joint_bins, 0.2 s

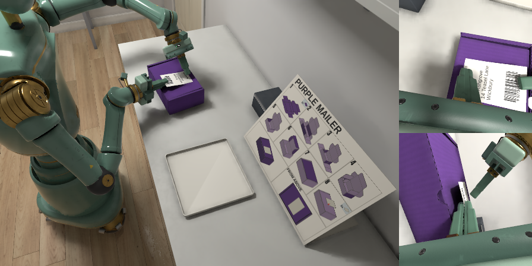R joints 35 30 -53 132 -2 -69 -16, 526 -57 97, 92 35 -16, 16 1 99, 0. L joints 107 19 -98 76 122 -56 -18, 627 -33 106, 19 -59 -79, -98 -14 -13, 0. Torso joints 224. Base. Camera 393 -888 828, 20 59 -79, 95 -32 0

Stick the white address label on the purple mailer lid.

128 129 128 128 128 129 128 0 125 127 127 127 125 131 127 0 128 128 128 128
